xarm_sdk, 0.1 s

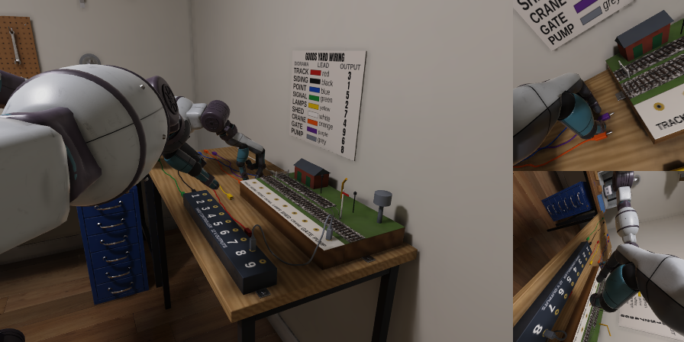R 621 -153 181, 67 1 -75, -1 100 0, 17, tips 21 32 153, 23 84 155, 9 54 93. L 890 198 24, 0 -9 -100, -100 -6 1, 10, tips 21 -37 153, 23 -79 155, 9 -54 93. Base. Camera 417 -832 445, 41 85 -33, 90 -43 1
right.set_servo_cartesian([620.8, -153.2, 181.4, 179.7, 41.8, -179.8])
right.set_gripper_position(119)
right.move_thumb(21.4, 32.1, 153.1)
right.move_index(23.0, 83.9, 154.9)
right.move_middle(8.7, 54.5, 92.6)
left.set_servo_cartesian([890.4, 198.3, 24.1, 179.4, -5.3, -86.3])
left.set_gripper_position(68)
left.move_thumb(21.0, -36.7, 153.2)
left.move_index(23.4, -79.1, 154.8)
left.move_middle(8.7, -54.3, 93.2)
base.move(0.0, 0.0, 0.0)

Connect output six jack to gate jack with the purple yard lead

right.set_servo_cartesian([620.9, -153.4, 181.2, 179.7, 41.8, -179.8])
right.move_thumb(21.6, 32.0, 153.1)
right.move_index(22.9, 84.1, 154.9)
right.move_middle(8.7, 54.4, 92.7)
left.set_servo_cartesian([890.4, 198.2, 16.9, 179.4, -5.3, -86.3])
left.set_gripper_position(71)
left.move_thumb(21.1, -36.5, 153.3)
left.move_index(22.8, -79.6, 155.0)
left.move_middle(8.6, -54.3, 92.5)
base.move(0.0, 0.1, 0.0)
